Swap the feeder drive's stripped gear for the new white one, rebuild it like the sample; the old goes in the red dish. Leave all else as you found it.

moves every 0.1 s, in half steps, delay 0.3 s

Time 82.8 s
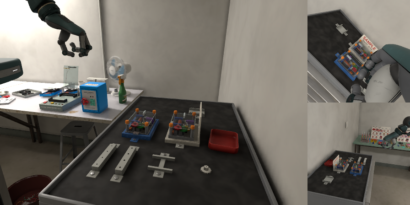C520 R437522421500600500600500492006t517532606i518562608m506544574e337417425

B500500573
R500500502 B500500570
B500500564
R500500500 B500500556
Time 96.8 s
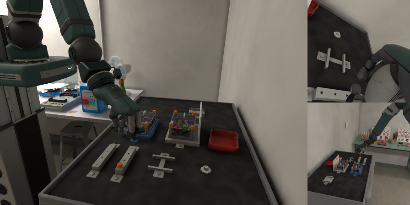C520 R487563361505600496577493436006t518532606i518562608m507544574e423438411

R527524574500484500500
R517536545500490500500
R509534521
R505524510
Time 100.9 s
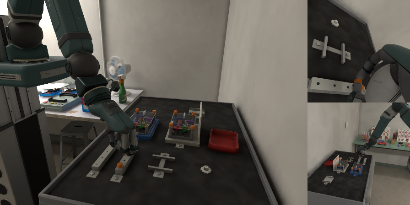C520 R483571351504600496572494431001t518535606i519557608m507545563e425445402

R502520500
R502514500
R500506500
hold
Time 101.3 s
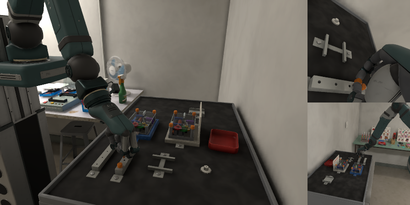C520 R483574351504600496572494431001t518535606i519557608m507545563e426447400

hold
R500490500
R500476502
R500480502
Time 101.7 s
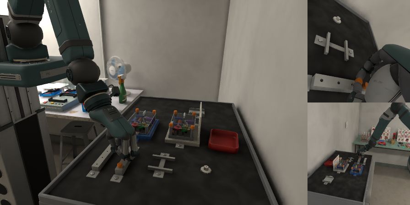C520 R483575351505600495572493431000t518536605i519557607m507545563e426447400

hold
hold
hold
R500508500
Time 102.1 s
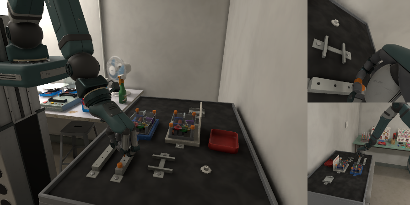C520 R483571351505600496572494431000t518535606i519557607m507545563e425445402

R500518500
R500520500
R500514500
hold
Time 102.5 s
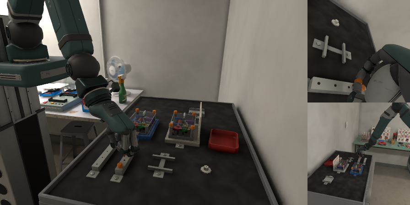C520 R483572351505600496572494431000t518535606i519557607m507545563e425445401

hold
hold
R500508500
R500514500
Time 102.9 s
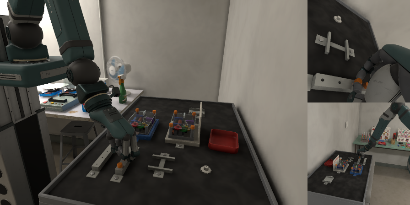C520 R483575351505600496572494431000t518535606i519557607m507545563e427447400

R502512500
hold
R500500500
hold
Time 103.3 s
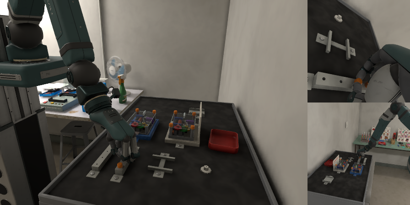C520 R483577351505600496572494431000t518535606i519557607m507545563e427448399

Rt500503499i500496499
Rt500501500i500499500
Rt500499500i500501500
Rt500496501i500503499
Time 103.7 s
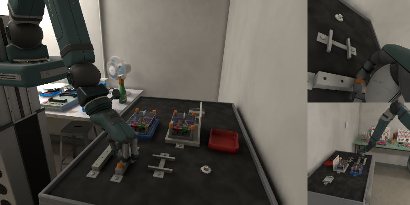C520 R483577351505600496572494431000t518535606i519557607m507545563e427449399

hold
hold
Rt500499499i500501500
hold
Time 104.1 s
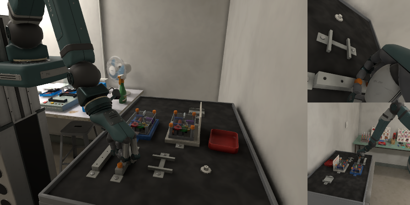C520 R483577351505600496572494431004t517533606i519559607m507545563e427449399

hold
Rt500500501i499501501m500499505
Rm500498507
R500496500m500499509
R500480500i500501500
R500460504500498502500m500500502
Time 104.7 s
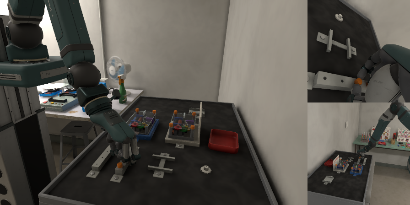C520 R483577351505600496572494431006t517532606i518561608m507544565e427449399

R501438518498494502500m500500502
R502428536496488502500
R505446566496482504500
R506474592496478504500
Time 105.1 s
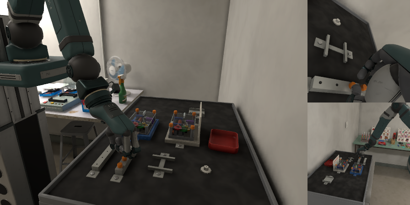C520 R483569353504600495573494432006t517532606i518562608m507543572e424443403

R507490604496474504500m499500501
R508498610496472504500
R510500612496470502500
R510502612496470502500
